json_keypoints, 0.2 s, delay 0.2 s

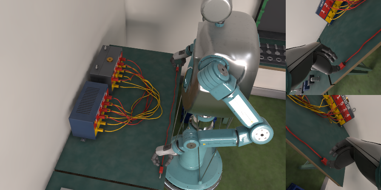R 192 -320 835, 0 -21 -98, 100 0 0, 22, tips 15 28 124, 24 65 126, 7 66 126. L 188 397 835, -1 21 -98, -100 0 1, 23, tips 15 -28 124, 24 -66 125, 7 -65 125. Base. Camera 181 1093 2048, 11 -67 -73, -98 -19 3
{"right": {"points": [192.0, -295.1, 952.3, 170.7, -320.4, 835.0, 213.2, -320.4, 835.0], "thumb": [15.3, 28.1, 124.2], "index": [24.0, 65.1, 125.6], "middle": [6.5, 65.9, 125.5]}, "left": {"points": [188.5, 371.9, 952.3, 166.5, 396.6, 835.0, 209.0, 396.6, 834.8], "thumb": [15.2, -27.9, 124.4], "index": [24.0, -65.6, 125.3], "middle": [6.7, -65.3, 125.2]}, "base": [0.0, 0.0, 0.000]}

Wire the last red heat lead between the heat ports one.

{"right": {"points": [191.7, -296.7, 923.2, 170.8, -322.2, 805.9, 212.9, -321.9, 805.9], "thumb": [15.2, 27.5, 124.0], "index": [24.0, 65.0, 125.6], "middle": [6.9, 66.2, 125.5]}, "left": {"points": [188.8, 371.5, 923.0, 166.6, 396.3, 805.7, 209.5, 396.3, 805.5], "thumb": [15.5, -27.8, 124.0], "index": [24.0, -65.7, 125.7], "middle": [6.9, -65.4, 125.2]}, "base": [0.1, 0.0, 0.000]}
